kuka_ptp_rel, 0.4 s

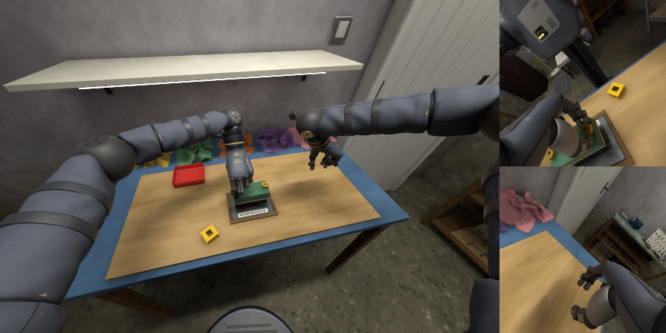R joints -63 147 53 98 81 -90 131, 565 -266 148, 0 0 -100, 33 -94 0, 36, tips 15 22 124, 24 72 125, 6 72 125, -10 40 66, -21 39 60. L joints 90 12 -94 66 126 -101 -113, 491 32 121, 0 0 -100, 98 20 0, 20, tips 14 -27 125, 24 -63 126, 7 -63 126, -10 -40 66, -22 -39 59. Torso joints 641. Base. Head -2 43. Camera 133 -3 557, 73 -2 -69, -3 -100 0

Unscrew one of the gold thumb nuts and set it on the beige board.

R: PTP_REL {A1 0.45, A2 -0.12, A3 0.14, A4 0.20, A5 0.24, A6 -0.31, A7 -0.15}
R: GRIP(35.9)
L: PTP_REL {A1 0.49, A2 8.41, A3 0.21, A4 9.22, A5 2.77, A6 15.30, A7 21.62}
L: GRIP(1.5)
L: SET_thumb({thumb_x 2.7, thumb_y -25.9, thumb_z -8.0})
L: SET_index({index_x -2.0, index_y 7.7, index_z -2.8})
L: SET_middle({middle_x -1.2, middle_y 7.8, middle_z -3.8})
L: SET_ring({ring_x 0.0, ring_y -0.1, ring_z -2.8})
L: SET_little({little_x 0.8, little_y -0.2, little_z -3.1})
SET_torso({t1 -3.4})
